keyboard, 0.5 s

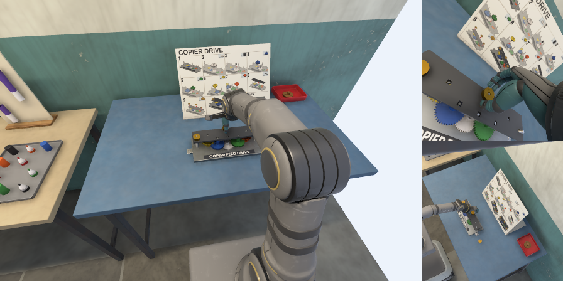R 58 498 542, 0 100 -2, 1 2 100, 32, tips 13 17 104, 21 62 105, 6 62 106. Base. Head -9 47. Camera 573, 0 73 69, 100 0 0

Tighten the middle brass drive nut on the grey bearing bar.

> a1 s2 q55
